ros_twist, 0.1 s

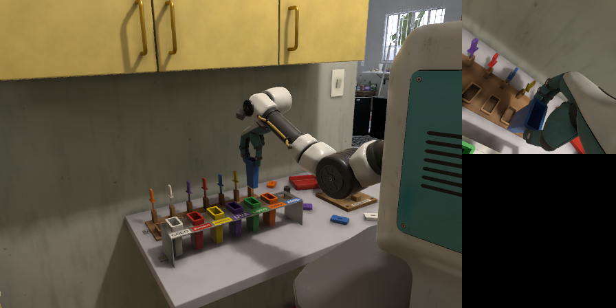R 670 -280 192, 0 0 -100, 99 -17 0, 47, tips 15 14 125, 23 76 125, 6 76 125, -10 40 58, -21 40 53. Base. Camera -98 406 517, 75 -59 -28, -62 -78 -3

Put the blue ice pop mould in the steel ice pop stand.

twist: {linear: {x: -0.183, y: -0.100, z: 0.019}, angular: {x: 0.00, y: 0.00, z: 0.00}}
gripper: {position: 0.032}
thumb: {thumb_x: 0.000, thumb_y: 0.000, thumb_z: 0.000}
index: {index_x: 0.000, index_y: 0.000, index_z: 0.000}
middle: {middle_x: 0.000, middle_y: 0.000, middle_z: 0.000}
ring: {ring_x: 0.001, ring_y: 0.008, ring_z: -0.010}
little: {little_x: -0.002, little_y: 0.004, little_z: -0.009}
cmd_vel: {linear: {x: 0.000, y: 0.000}, angular: {z: 0.00}}
